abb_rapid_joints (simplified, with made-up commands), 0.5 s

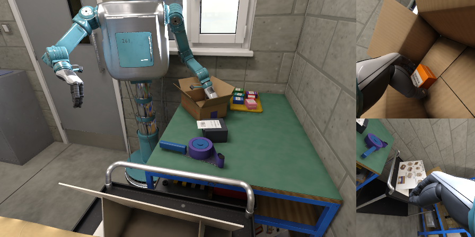R joints 45 36 -41 92 49 -53 -14, 584 -182 1092, 35 -3 -94, 66 71 22, 0, tips 15 41 124, 22 51 125, 5 50 125. L joints -34 12 20 112 1 -46 9, 231 455 858, -8 24 -97, -95 -32 0, 59, tips 15 -9 124, 21 -83 125, 4 -83 125. Torso joints 474. Base. Camera 1303 176 1409, -87 4 -49, 7 100 -3
T_ROB_R: MoveAbsJ [44.8,35.9,-41.5,92.5,48.7,-52.7,-14.4], v10, fine, tool0;
T_ROB_R: g_MoveTo 0.0;
T_ROB_R: Set_thumb [14.7,40.6,124.4];
T_ROB_R: Set_index [21.6,50.6,125.5];
T_ROB_R: Set_middle [4.5,49.7,125.2];
T_ROB_L: MoveAbsJ [-33.6,11.9,20.5,111.8,1.1,-45.9,9.2], v10, fine, tool0;
T_ROB_L: g_MoveTo 58.7;
T_ROB_L: Set_thumb [14.8,-9.3,124.4];
T_ROB_L: Set_index [21.1,-83.3,125.2];
T_ROB_L: Set_middle [4.3,-82.8,125.4];
Set_torso [473.7];
Set_base [0.0,0.0,0.0];

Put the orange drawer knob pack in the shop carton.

T_ROB_R: Set_thumb [15.5,43.4,123.8];
T_ROB_R: Set_index [21.2,47.9,124.5];
T_ROB_R: Set_middle [4.6,49.3,124.6];
T_ROB_L: MoveAbsJ [-35.3,13.2,21.9,118.4,3.2,-51.4,9.2], v80, fine, tool0;
T_ROB_L: g_MoveTo 59.2;
T_ROB_L: Set_thumb [14.8,-10.2,124.4];
T_ROB_L: Set_index [21.1,-83.5,125.2];
T_ROB_L: Set_middle [4.3,-85.1,125.4];
Set_base [0.1,0.0,0.0];
